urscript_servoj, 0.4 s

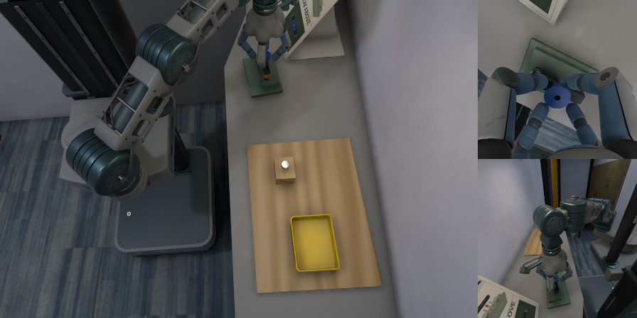R joints -38 -97 56 34 22 90 127, -161 484 102, 0 0 -100, 98 -22 0, 44, tips 0 -31 157, 31 0 157, 0 32 157, -31 0 157. Torso joints 557. Base. Camera 484 412 810, -41 -3 -91, 6 100 -6
servoj([-0.6671, -1.7010, 0.9764, 0.5889, 0.3772, 1.5784, 2.2116])
rq_move(186)
set_thumb([0.000, -0.031, 0.157])
set_index([0.031, 0.000, 0.157])
set_middle([0.000, 0.032, 0.157])
set_ring([-0.031, 0.000, 0.157])
set_torso([0.557])
set_base([0.000, 0.000, 0.0000])

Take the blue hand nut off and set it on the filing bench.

rq_move(203)
set_thumb([0.000, -0.026, 0.157])
set_index([0.026, 0.000, 0.158])
set_middle([0.000, 0.026, 0.157])
set_ring([-0.026, 0.000, 0.158])
set_base([0.000, 0.000, -0.0001])
